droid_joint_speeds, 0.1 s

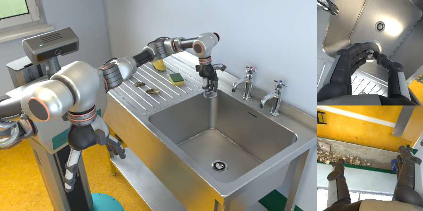R joints 135 20 -125 36 -53 115 101, 613 -270 682, 0 0 -100, 0 100 0, 126, tips 0 -75 145, 23 74 147, 0 74 147, -23 74 147. L joints 112 95 -91 99 -92 100 -77, 418 589 402, 19 4 -98, 18 -98 0, 16, tips 0 16 145, 23 -9 145, 0 -17 147, -23 -16 146. Torso joints 615. Base. Camera 1103 -579 1231, -55 62 -56, 77 64 -4

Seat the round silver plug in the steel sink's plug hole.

[0.01, 0.00, 0.00, 0.01, 0.00, 0.00, 0.01, 0.00, 0.000, 0.000, 0.000, 0.000, 0.000, 0.000, 0.000, 0.000, 0.000, 0.000, 0.000, 0.000, -0.39, -0.04, -0.28, 0.10, -0.07, -0.66, 0.16, 0.99, 0.000, -0.013, -0.006, 0.000, 0.010, -0.010, 0.000, 0.000, 0.000, 0.000, 0.000, 0.000, 0.000, 0.000, 0.000, 0.00]
